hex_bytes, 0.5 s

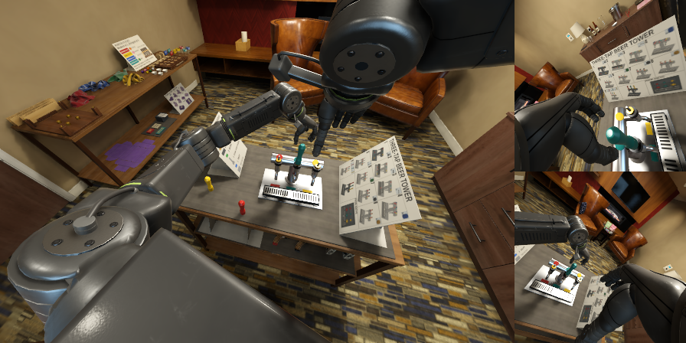R 126 204 258, 0 100 0, 49 0 87, 81, tips 13 -10 103, 18 89 104, 3 90 105, -11 90 102, -24 88 86. L 175 424 505, -2 100 -1, -93 -2 -37, 50, tips 12 -8 105, 20 -71 105, 5 -71 106, -8 -34 54, -18 -32 49. Base. Camera 773, 0 77 64, 100 0 0

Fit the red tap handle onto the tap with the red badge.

8097F97FE8008008000008008008008008008008008008008008008008008008008ABDBC8748187F3AE35FC80080080080080080080D80080180080D80A800800800800800800
